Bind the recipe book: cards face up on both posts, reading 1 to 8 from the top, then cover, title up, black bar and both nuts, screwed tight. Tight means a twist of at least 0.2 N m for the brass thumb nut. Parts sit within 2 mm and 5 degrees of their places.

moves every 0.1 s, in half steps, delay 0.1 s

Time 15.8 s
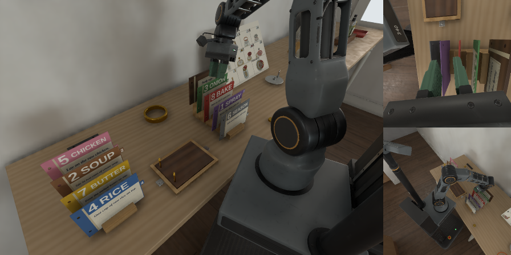C542 R525586420473589463427506568022e559501367

R507538527501516516500
R501526509502506506500
R500510500501502502500
hold
hold
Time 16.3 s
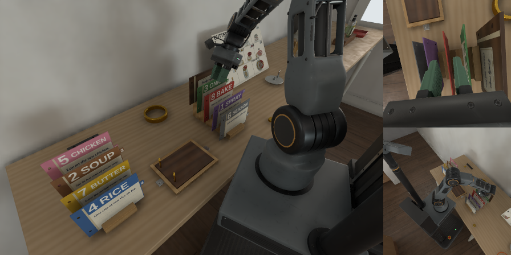C542 R526591424463587466432500574022e560503371

R507518503
R513538505
R516552506
R513556505
R508546502
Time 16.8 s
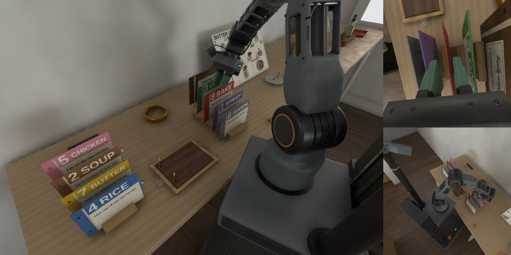C542 R529601425463587466432500573022e560506377

R503532501
R502516499
R500504500
hold
R500500500500500500478
R500500500
hold
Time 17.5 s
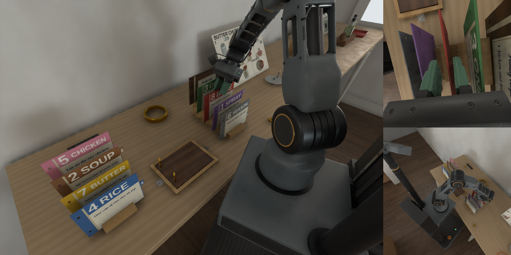C542 R530605425463587466432500573022e559507379

hold
hold
hold
hold
hold
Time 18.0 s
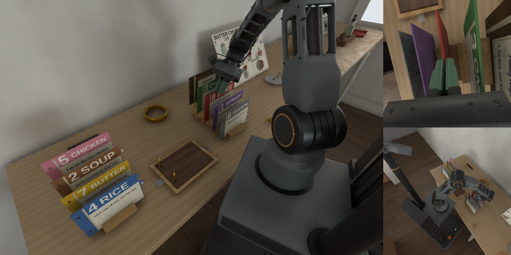C542 R530605425463587466432500574002e559507379

R500484500
R498468497
R485458486499500498500
R468460471498500497500
R446472454497500495500
